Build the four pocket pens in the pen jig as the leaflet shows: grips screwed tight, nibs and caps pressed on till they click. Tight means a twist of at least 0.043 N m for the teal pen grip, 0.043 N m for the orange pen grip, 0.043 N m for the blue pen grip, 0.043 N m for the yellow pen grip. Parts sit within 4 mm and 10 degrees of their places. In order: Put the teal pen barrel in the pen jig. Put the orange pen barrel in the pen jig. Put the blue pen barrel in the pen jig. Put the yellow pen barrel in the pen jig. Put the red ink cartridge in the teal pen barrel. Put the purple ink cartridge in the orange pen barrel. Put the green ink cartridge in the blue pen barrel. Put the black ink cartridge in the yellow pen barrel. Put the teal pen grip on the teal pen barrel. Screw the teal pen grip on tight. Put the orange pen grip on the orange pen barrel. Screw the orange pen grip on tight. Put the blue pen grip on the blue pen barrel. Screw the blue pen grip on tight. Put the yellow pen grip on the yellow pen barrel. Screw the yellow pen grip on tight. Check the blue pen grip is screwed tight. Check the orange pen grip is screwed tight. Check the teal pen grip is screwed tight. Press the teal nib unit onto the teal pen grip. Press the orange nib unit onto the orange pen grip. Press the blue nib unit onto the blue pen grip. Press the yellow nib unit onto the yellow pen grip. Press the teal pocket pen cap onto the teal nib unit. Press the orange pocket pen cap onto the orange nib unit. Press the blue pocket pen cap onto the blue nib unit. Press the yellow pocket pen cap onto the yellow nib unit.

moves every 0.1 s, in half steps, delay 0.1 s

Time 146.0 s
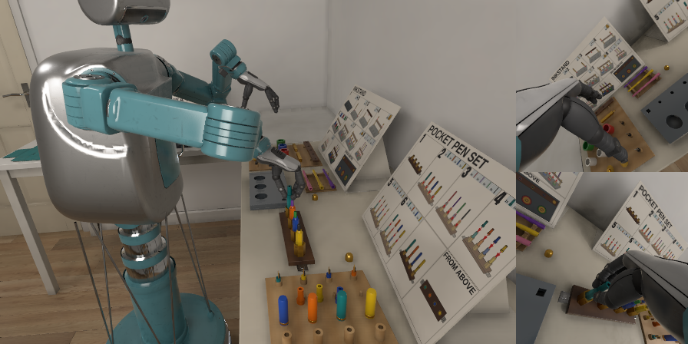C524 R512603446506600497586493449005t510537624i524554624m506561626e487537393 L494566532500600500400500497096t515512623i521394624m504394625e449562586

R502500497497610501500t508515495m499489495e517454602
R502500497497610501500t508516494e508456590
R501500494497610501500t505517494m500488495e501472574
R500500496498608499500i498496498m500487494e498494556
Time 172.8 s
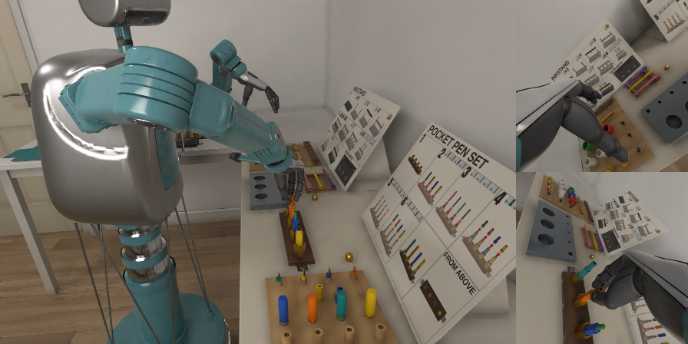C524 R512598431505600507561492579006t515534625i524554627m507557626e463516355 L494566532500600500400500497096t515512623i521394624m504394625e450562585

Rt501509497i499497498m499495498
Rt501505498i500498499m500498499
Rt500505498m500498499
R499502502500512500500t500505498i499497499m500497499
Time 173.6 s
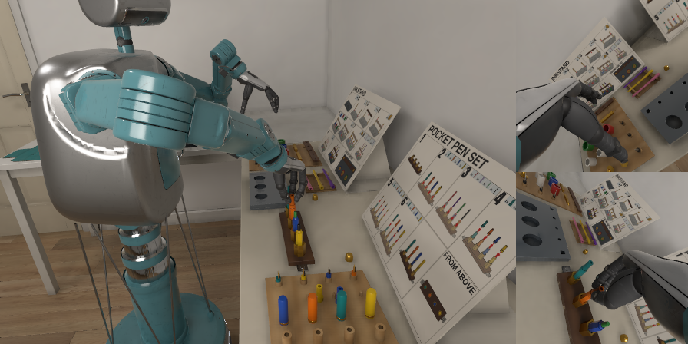C524 R512599431505600504584494553003t515536624i524554625m506556625e464527353 L494566532500600500400500497096t515512623i521394624m504394625e450562585

R502500504501606498500i499495498
R502500504498608499500i499496499
R501500503498608499500
R500500504497606501500e562510605
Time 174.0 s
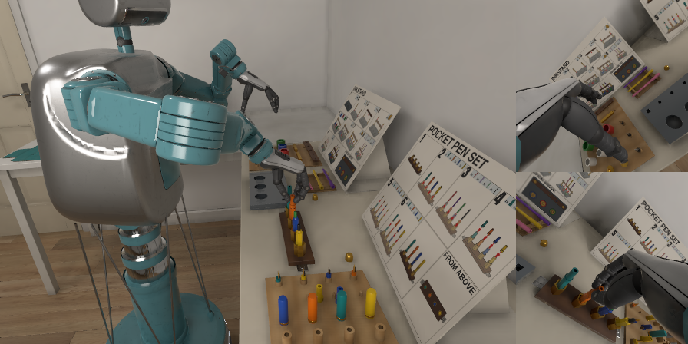C524 R513598431507600499597493477003t515537624i524553625m506556625e477534369 L494566532500600500400500497096t515512623i521394624m504394625e450562585

R500502504497606501500e555480613
R501500503497606501500e546458609
R502500501496606502500e533450602
R503500499496608502500e521446595
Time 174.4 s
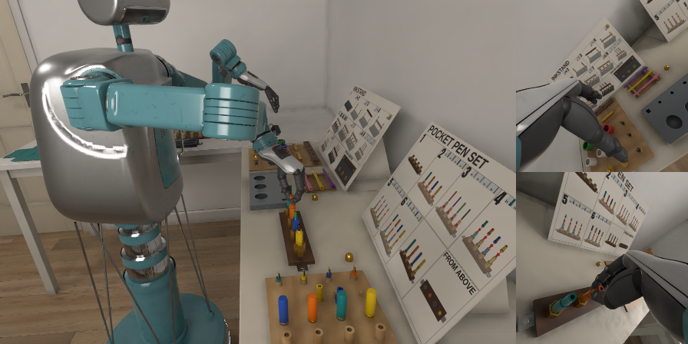C524 R513599431504600494552493415003t515537624i524553625m506556625e487528391 L494566532500600500400500497096t515512623i521394624m504394625e449562585

R503500499499608502500e512454583
R503500499500606500500e507484560
R503500499500606500500
R503500499500606500500
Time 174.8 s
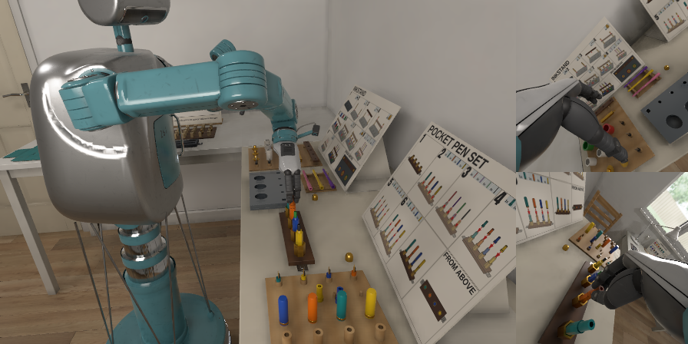C524 R513598431498600493474493404003t515537624i524553625m506556625e489524404 L494566532500600500400500497096t515512623i521394624m504394625e449562585

R501500498500606500500
R501500498500604500500t501509497i499495498m500493497
R501500498500604500500
R502500497499606502500
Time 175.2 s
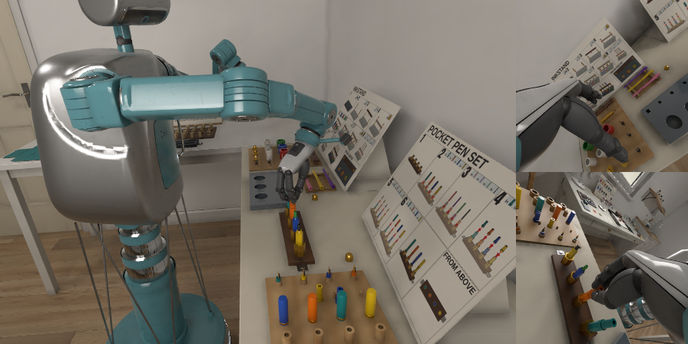C524 R513598431493600497413493451002t515537624i524553625m507556625e489531402 L494566532500600500400500497096t515512623i521394624m504394625e449562585

R500502496500606500500e492508445
R499502497500604500500
R499500497500604500500
R498500496500606500500
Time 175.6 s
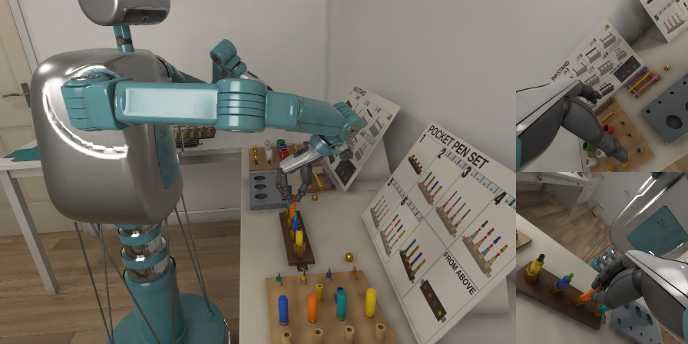C524 R513599431493600502404492528002t515537624i524552625m507556625e486532387 L494566532500600500400500497096t515512623i521394624m504394625e449562585

R498500496500606500500
R498500496503606499500
R497502498503606499500
R496502500500604500500t501505498i499498499m499496498
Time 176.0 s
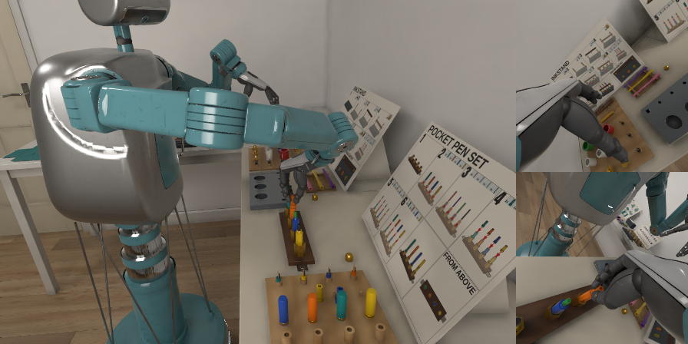C524 R513599430496600507454492588002t515537624i524552625m507556625e474530365 L494566532500600500400500497096t515512623i521394624m504394625e449562585

R496500500500600500500t500501500i500499500m500499500
R497502501501592498500t500499500i500501500m500501500
R497502501501576498500t500499500i500502500m500502500
R496500502501558498500t500498500i500503500m500502500
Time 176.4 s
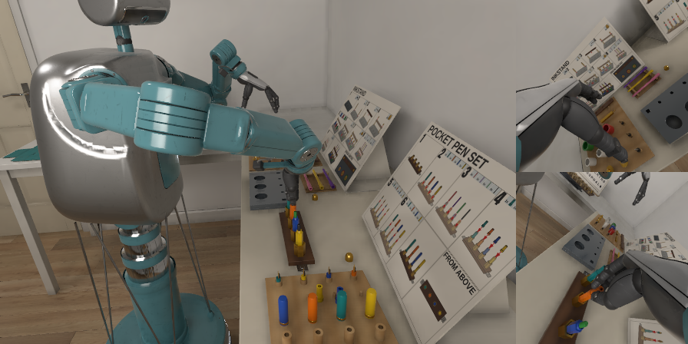C524 R513599430501600507524493597005t515535624i524553625m507557626e465522355 L494566532500600500400500497096t515512623i521394624m504394625e449562585

R496500502503534499500t500497500i500503500m500503500
R497498501502510501500t500494500i501509500m500507500
R500500500500480500500i500508500m500505500
R501502498498454499500t501498500
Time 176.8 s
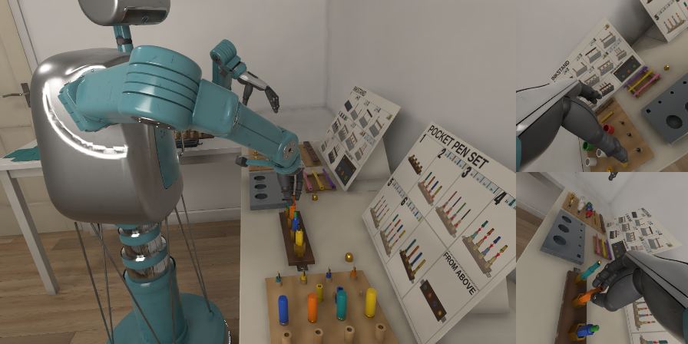C524 R513598430503600507541492591016t514531624i524560625m507562626e465519355 L494566532500600500400500497096t515512623i521394624m504394625e449562585

R501502498498432499500
R502500501500414500500
R502498501502402501500
R503498502502398501500
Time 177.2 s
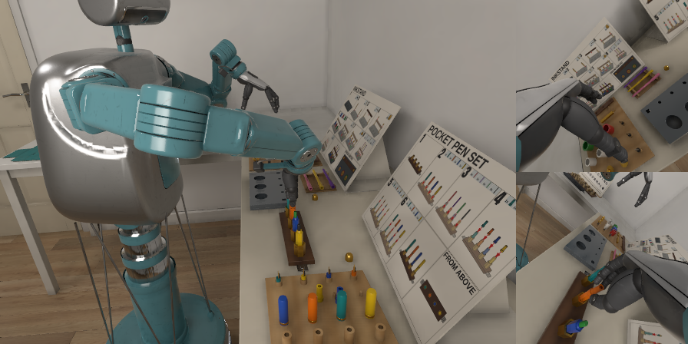C524 R513599430499600507488492599019t515530624i524564625m507564626e471530361 L494566532500600500400500497096t515512623i521394624m504394625e449562585

R503500502500394500500
R502502504498392499500
R503502502498394499500
R502500501498394499500
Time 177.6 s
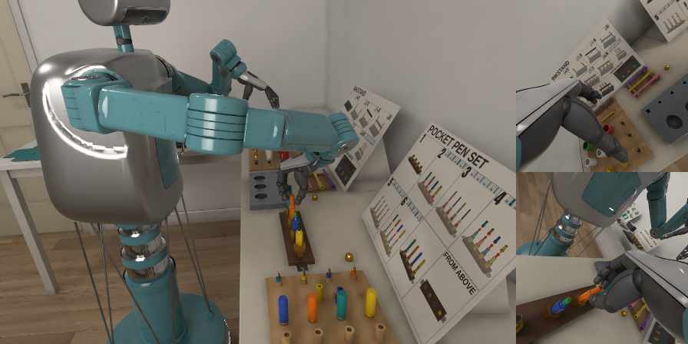C524 R513599431494600506421491561019t515530624i524564625m507564626e483534381 L494566532500600500400500497096t515512623i521394624m504394625e449562585

R502500501497392498500
R502500501497392498500
R502500504498392496500e514476575
R502500501498392496500
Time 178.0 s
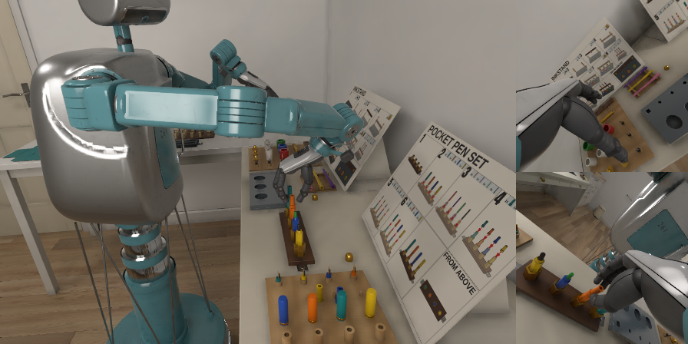C524 R513599431491600501401491487019t515530624i524564625m507564626e488532400 L494566532500600500400500497096t515512623i521394624m504394625e449562585

R502500501498394496500
R500500500497394498500
R499500502498394499500
R499498502501394498500e499460495
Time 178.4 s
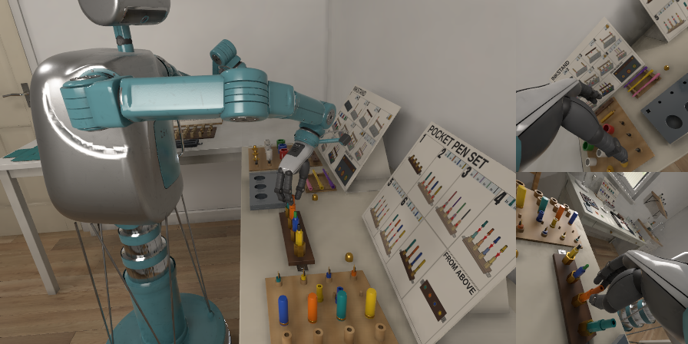C524 R513599431495600494441492420019t515530624i524564625m507564626e489527404 L494566532500600500400500497096t515512623i521394624m504394625e449562585

R499500502501394498500
R497500501500394500500
R498500499500396500500
R497500498500396500500
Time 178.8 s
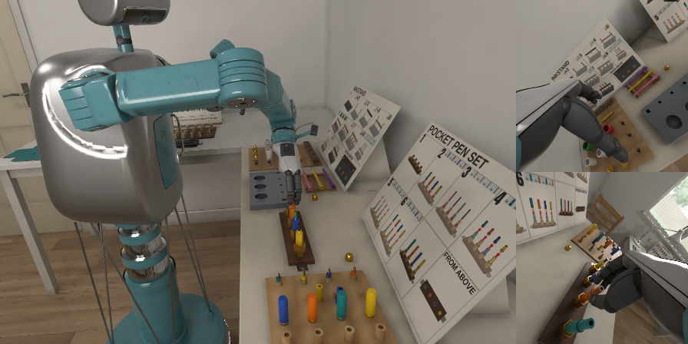C524 R513599431501600493517493402019t515530624i524564625m507564626e488518399 L494566532500600500400500497096t515512623i521394624m504394625e449562585

R496500500500396500500
R496500500500396500500
R497500498502394501500e470486409
R498500499502394501500e458514384
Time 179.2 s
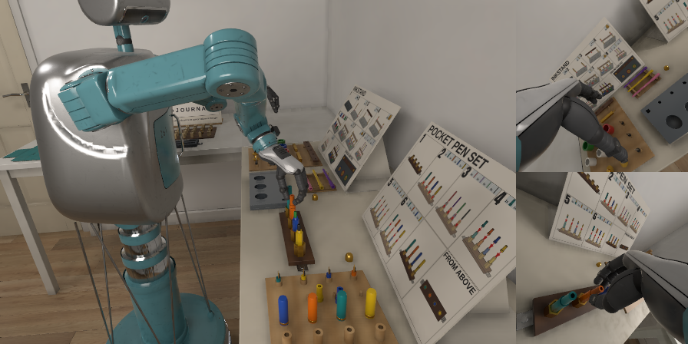C524 R513599431506600495582492443019t515530624i524564625m507564626e483512385 L494566532500600500400500497096t515512623i521394624m504394625e449562585

R499500497503396499500e442538368
R499500497503396499500e425554365
R500500496503394499500t500504500i500496500m500494499e416558382
R503500495501394498500
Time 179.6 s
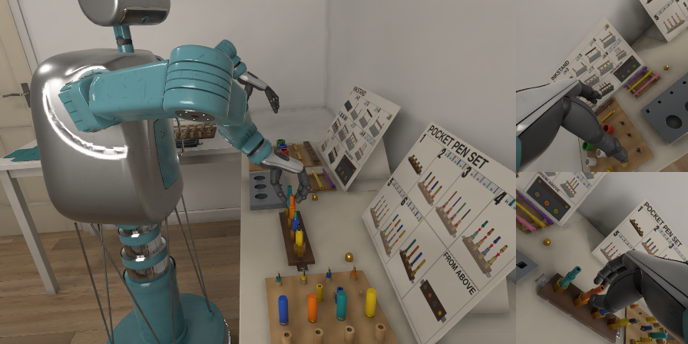C524 R512599431506600501598494519019t515530624i524564625m507563626e468522358 L494566532500600500400500497096t515512623i521394624m504394625e449562585

R504500493503406499500i500495500m500495500e459484463
R505500496503426499500t500503500i500495500m500496500e484474488
R505498499503448499500i500495500m500501500e500470504
R505498499503474499500t500503501i500495500
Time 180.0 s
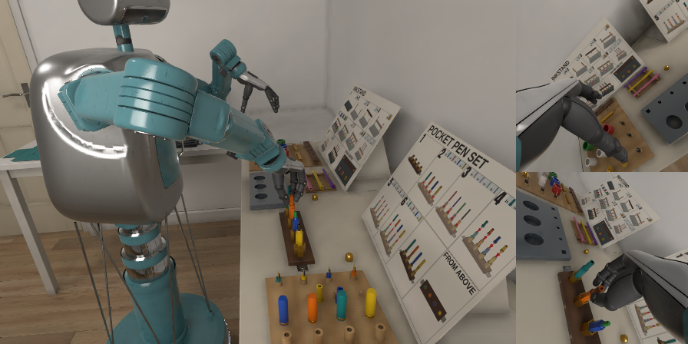C524 R512599431505600505567492574008t515534624i524557625m507557625e463517354 L494566532500600500400500497096t515512623i521394624m504394625e449562585

Rt500503500i500495500
Rt500505500i499495500
Rt500503499i499498499m500498500
Rt500505498i499498498m499497499
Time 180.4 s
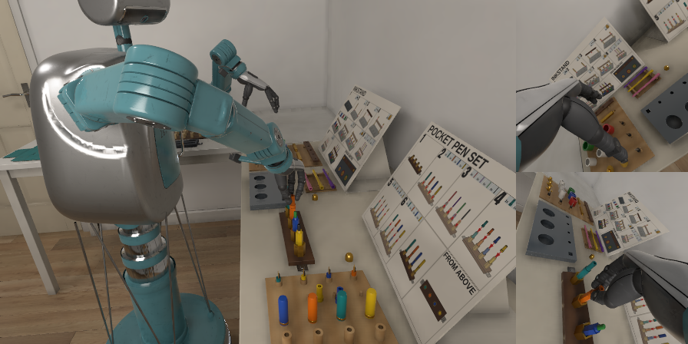C524 R512599431505600507561491578005t515536625i524553626m507560625e464516355 L494566532500600500400500497096t515512623i521394624m504394625e449562585

hold
R499502502499518502500t501507498i499497499m500497499
R499502502499544502500t501508498i499497499m500496499
R498502499497572501500m500496498
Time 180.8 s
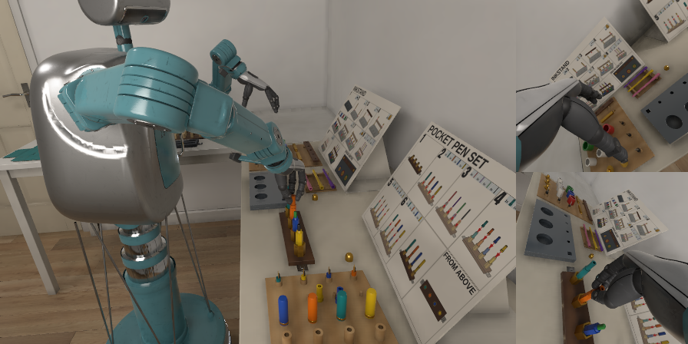C524 R512599431504600506569493572003t515538624i524553625m506559625e463522353 L494566532500600500400500497096t515512623i521394624m504394625e449562585

R500500500498594499500t501508497i499496498m500495497
R502498504501606498500t501510496m500494497
R502500504501608498500
R502500504498608499500i499497499
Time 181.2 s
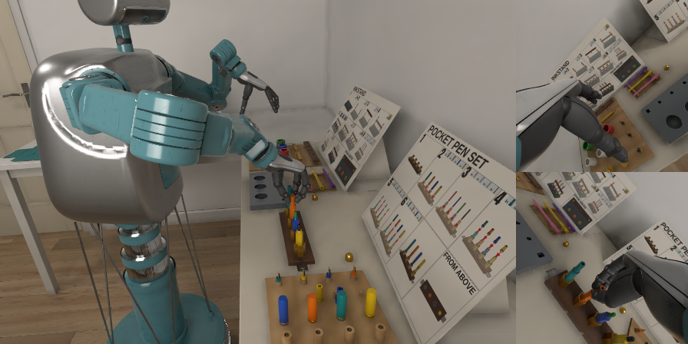C524 R512599431507600502599493511002t515539624i524552624m507559625e471532360 L494566532500600500400500497096t515512623i521394624m504394625e449562585

R502500504498606499500
R501500503497606501500m499493497e561504607
R499502502497606501500e555470613
R501500503497606501500e544452608
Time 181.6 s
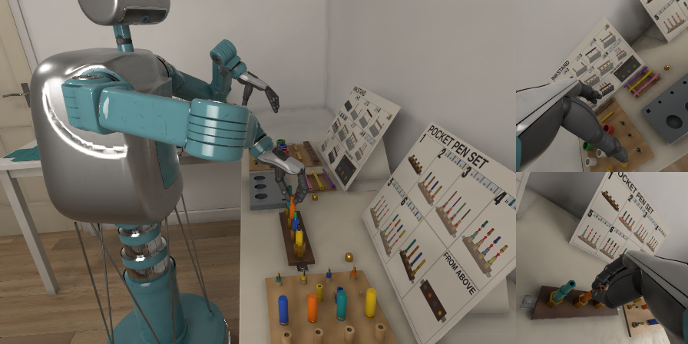C524 R513599431506600497577494437001t515539623i523552624m506559625e484533382 L494566532500600500400500497096t515512623i521394624m504394625e449562585

R502500501496608502500e530448600
R503498499496608502500e519450592
R503498499497606501500e511462578
R503498499500606500500e505490551
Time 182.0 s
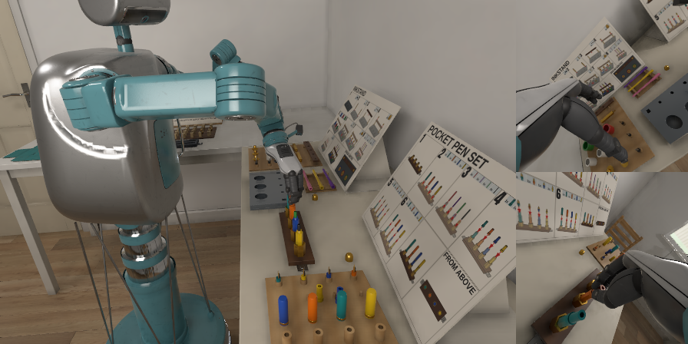C524 R513599431500600492508492401001t515539623i523552624m506559625e488523401 L494566532500600500400500497096t515512623i521394624m504394625e449562585

R503498499500606500500
R501500498500606500500
R501502498500606500500
R501500498500604500500
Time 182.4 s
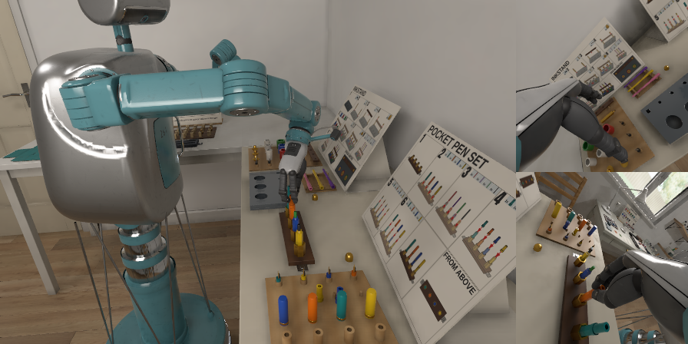C524 R513599431495600494434492426001t515539623i523552624m506559625e489529405 L494566532500600500400500497096t515512623i521394624m504394625e449562585

R501500498500604500500
R500502496500606500500
R500500496502606501500
R499500497502604501500e482502418
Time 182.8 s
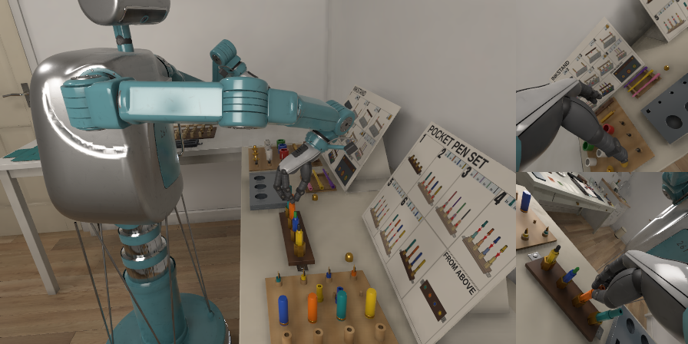C524 R513599431492600500400492495001t515539623i523552624m506559625e487533395 L494566532500600500400500497096t515512623i521394624m504394625e449562585

R499500497500604500500
R499500497500606500500
R497500498500606500500
R497500498500606500500t500509497m500492497
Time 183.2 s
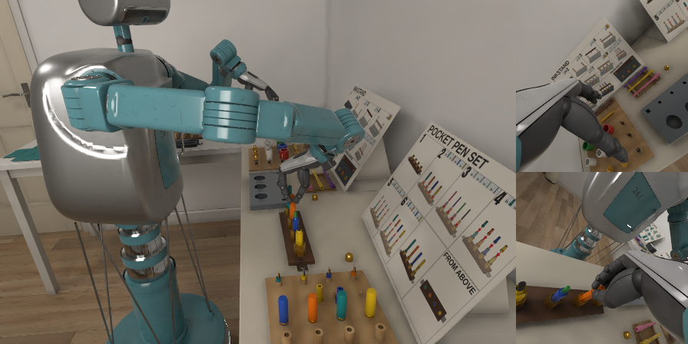C524 R513599430494600505427492568001t515539623i523552624m506559625e480532374 L494566532500600500400500497096t515512623i521394624m504394625e449562585

R498500499501606498500t500508497i499498499m500493497
R497500501501602498500t500504499i500499500m500497499
R496500500501600498500t501500500i500501500m500501500
R497500501501588498500t500499500
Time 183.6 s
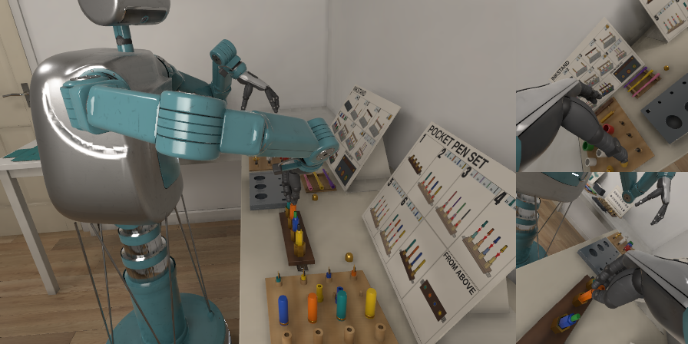C524 R513599430499600507496493600002t515538623i524553625m506559625e467527357 L494566532500600500400500497096t515512623i521394624m504394625e449562585

R496500502503570499500t500498500i500502500m500502500
R498500503503552499500t500498500i500502500m500502500
R499498502502528501500t500497500i500504500m500504500
R500498500502502501500t501493500i501512500m500506500
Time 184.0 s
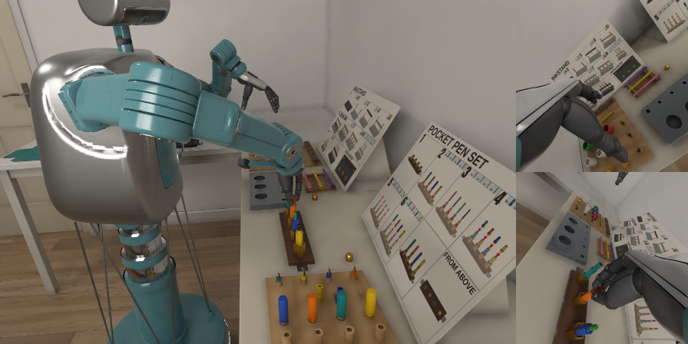C524 R513599430504600507542492590007t515536624i524555625m506562625e464518355 L494566532500600500400500497096t515512623i521394624m504394625e449562585

R500502500500472500500i500512500m500504500
R501504498498448499500t500495501i500508501m500501500
R503504499500426500500i500502501
R502502501502410501500
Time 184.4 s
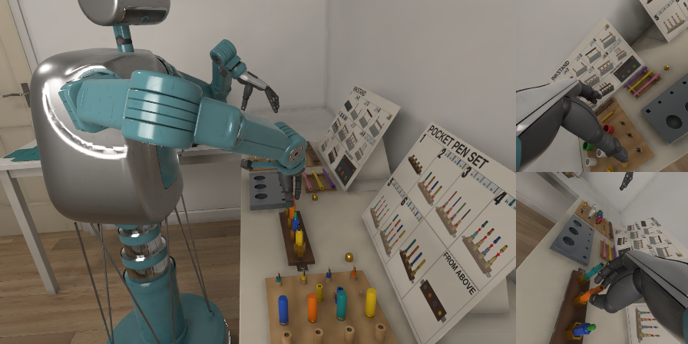C524 R513599430502600507518493598022t515529624i524566625m506566625e466527356 L494566532500600500400500497096t515512623i521394624m504394625e449562585

R502502501502400501500t500499500
R503502502500396500500
R503504502498394499500
R503504502498394499500
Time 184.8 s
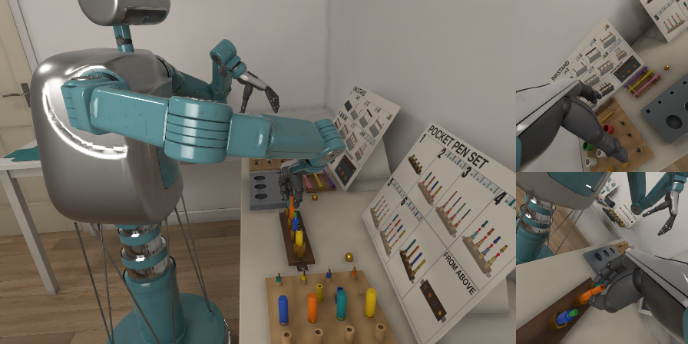C524 R513600430496600508447491584023t515528624i524566626m506565625e479534372 L494566532500600500400500497096t515512623i521394624m504394625e449562585

R503504502498394499500
R503504502498392499500
R501504503497392498500
R501504503497392498500
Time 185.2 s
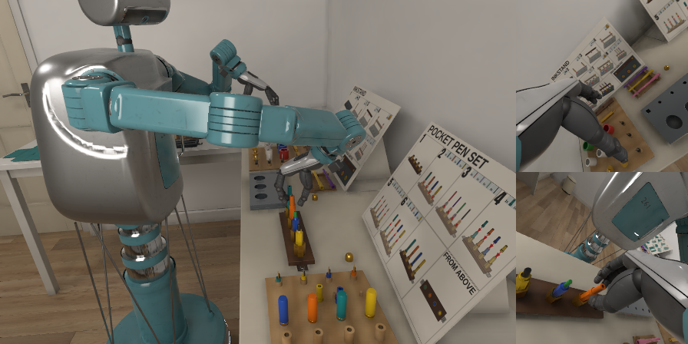C524 R513601431491600504402491520023t515528624i524566626m506565625e487536394 L494566532500600500400500497096t515512623i521394624m504394625e449562585

R502504501498392496500e512482567
R503504499498394496500
R502502501498394496500
R501502503499392497500
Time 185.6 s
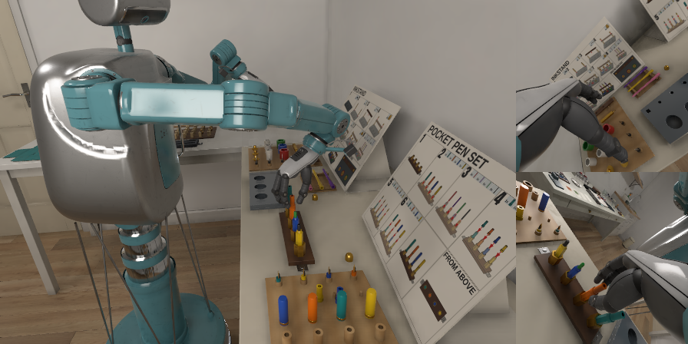C524 R513601431493600497417492444023t515528624i524566626m506565625e489532404 L494566532500600500400500497096t515512623i521394624m504394625e449562585

R499502502499394497500
R497502501498394499500
R498502499498394499500
R498504499500396500500e495458476
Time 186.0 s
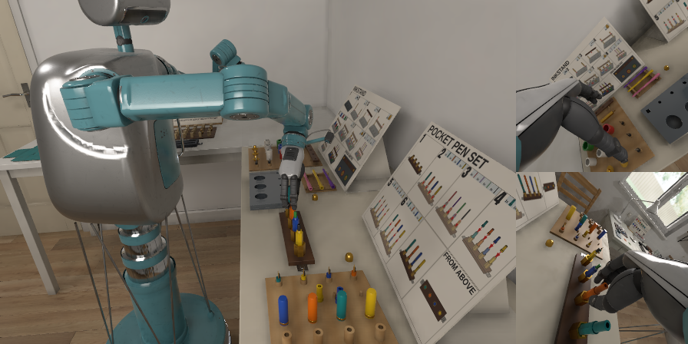C524 R513602431498600492484492402023t515528624i524566626m506565625e489525402 L494566532500600500400500497096t515512623i521394624m504394625e449562585

R497504501500396500500
R497504501500396500500e490472453
R497504498502396501500
R497502498502394501500
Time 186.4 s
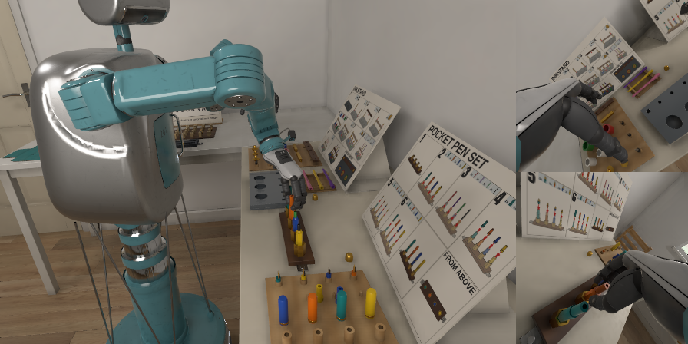C524 R513603431504600493558492419023t515528624i524566626m506565625e486518393 L494566532500600500400500497096t515512623i521394624m504394625e449562585

R498502499503394499500e469492406
R497504501503394499500e454528379
R498504496502396501500e435550364
R500502496501396498500t500502500i500498500m500499500e421554372
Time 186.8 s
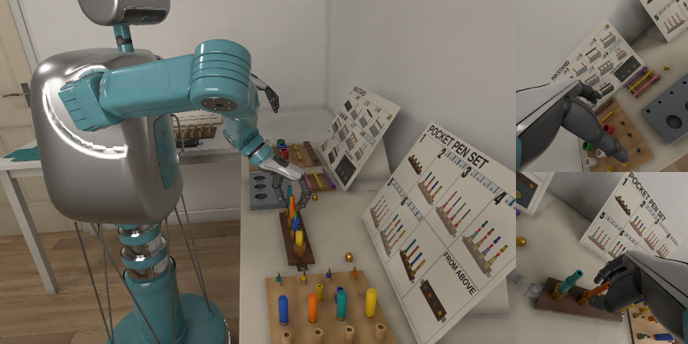C524 R512604431507600499599493486023t515528624i524566626m506565625e477521369 L494566532500600500400500497096t515512623i521394624m504394625e449562585

R503502495501394498500t500505500i500494500m500495500e421538397
R503502495501394498500t500505500
R503500495503408499500t500505500i500494500m500495500e471472474
R505498496503428502500t500505500i500494500m500495500e494464499
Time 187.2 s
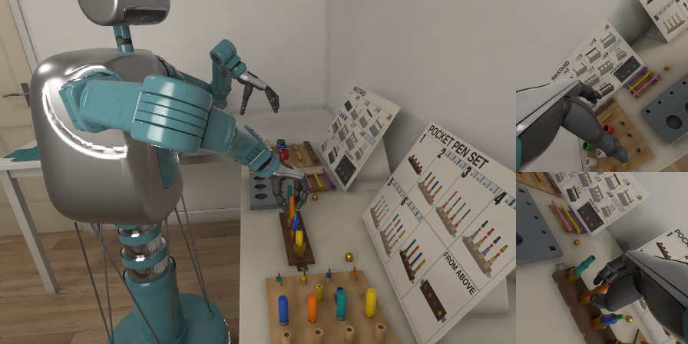C524 R512604431506600503580493560014t515532624i524560626m506561625e465522355 L494566532500600500400500497096t515512623i521394624m504394625e449562585

R506496497503458499500t500505500i500494500m501500500
Rt500500499i499493500m500501500
R502500501500498500500t500504499i499498499m500497499
Rt501508498i498497498m500493498
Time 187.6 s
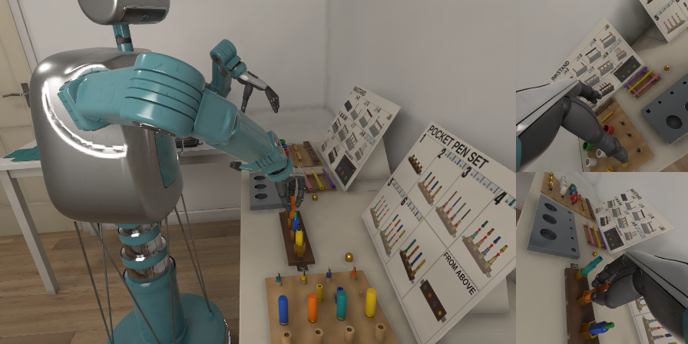C524 R512604431505600506561492579009t515534625i525555627m506561626e465518356 L494566532500600500400500497096t515512623i521394624m504394625e449562585

Rt501508498i499499498m500495498
R501500498500502500500t501509497i499497498
R497502501500520500500t501512496i499495498m499494497
R497502501499548502500i499494498
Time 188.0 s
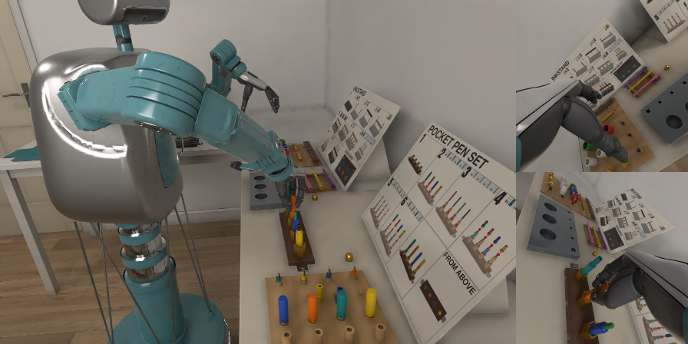C524 R512604431505600506563492577007t516535624i524556625m507559625e464522354 L494566532500600500400500497096t515512623i521394624m504394625e449562585

R500500500499578502500t500512496m500493497e497564494
R502498501500598500500t501514495i499493498m500492497
R502498504499608497500t501515495
R502498504499610497500t502516494i498492497m499491496
